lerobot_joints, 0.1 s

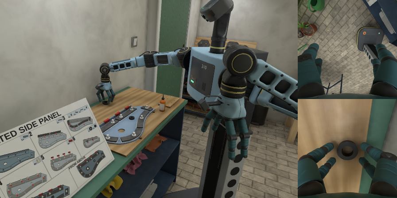R joints 61 65 -71 58 -96 77 -143, 489 -544 861, 0 0 -100, 70 -71 0, 53, tips 19 -35 131, 19 34 131, -19 34 131, -19 -34 131. L joints 104 107 -73 130 -73 116 -63, 272 409 1124, 0 0 -100, 0 -100 0, 112, tips 19 66 131, 19 -66 131, -19 -66 131, -19 66 131. Torso joints 723. Base. Camera 628 826 1444, -29 -88 -38, -96 29 5
{"right_j1.pos": 61.0, "right_j2.pos": 64.7, "right_j3.pos": -70.6, "right_j4.pos": 57.6, "right_j5.pos": -96.4, "right_j6.pos": 77.4, "right_j7.pos": -143.1, "right_grip.pos": 47, "right_thumb_x.pos": 18.8, "right_thumb_y.pos": -34.8, "right_thumb_z.pos": 130.8, "right_index_x.pos": 18.6, "right_index_y.pos": 34.3, "right_index_z.pos": 131.3, "right_middle_x.pos": -18.6, "right_middle_y.pos": 34.1, "right_middle_z.pos": 131.2, "right_ring_x.pos": -18.6, "right_ring_y.pos": -34.3, "right_ring_z.pos": 131.3, "left_j1.pos": 104.1, "left_j2.pos": 106.9, "left_j3.pos": -73.2, "left_j4.pos": 130.1, "left_j5.pos": -72.6, "left_j6.pos": 115.6, "left_j7.pos": -63.4, "left_grip.pos": 100, "left_thumb_x.pos": 18.6, "left_thumb_y.pos": 66.1, "left_thumb_z.pos": 131.0, "left_index_x.pos": 18.6, "left_index_y.pos": -66.1, "left_index_z.pos": 131.1, "left_middle_x.pos": -18.6, "left_middle_y.pos": -66.1, "left_middle_z.pos": 131.1, "left_ring_x.pos": -18.6, "left_ring_y.pos": 66.1, "left_ring_z.pos": 131.0, "t1.pos": 722.6, "forward.pos": 0.0, "left.pos": 0.0, "turn_left.pos": 0.0}

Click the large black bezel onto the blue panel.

{"right_j1.pos": 59.9, "right_j2.pos": 63.8, "right_j3.pos": -70.8, "right_j4.pos": 56.4, "right_j5.pos": -96.3, "right_j6.pos": 75.8, "right_j7.pos": -143.5, "right_grip.pos": 38, "right_thumb_x.pos": 18.8, "right_thumb_y.pos": -29.8, "right_thumb_z.pos": 130.8, "right_index_x.pos": 18.6, "right_index_y.pos": 29.4, "right_index_z.pos": 131.3, "right_middle_x.pos": -18.6, "right_middle_y.pos": 29.2, "right_middle_z.pos": 131.2, "right_ring_x.pos": -18.6, "right_ring_y.pos": -29.4, "right_ring_z.pos": 131.3, "left_j1.pos": 104.2, "left_j2.pos": 106.9, "left_j3.pos": -73.3, "left_j4.pos": 130.1, "left_j5.pos": -72.6, "left_j6.pos": 115.5, "left_j7.pos": -63.4, "left_grip.pos": 100, "left_thumb_x.pos": 18.6, "left_thumb_y.pos": 66.1, "left_thumb_z.pos": 131.0, "left_index_x.pos": 18.6, "left_index_y.pos": -66.1, "left_index_z.pos": 131.1, "left_middle_x.pos": -18.6, "left_middle_y.pos": -66.1, "left_middle_z.pos": 131.1, "left_ring_x.pos": -18.6, "left_ring_y.pos": 66.1, "left_ring_z.pos": 131.0, "t1.pos": 722.6, "forward.pos": 0.0, "left.pos": 0.1, "turn_left.pos": 0.0}
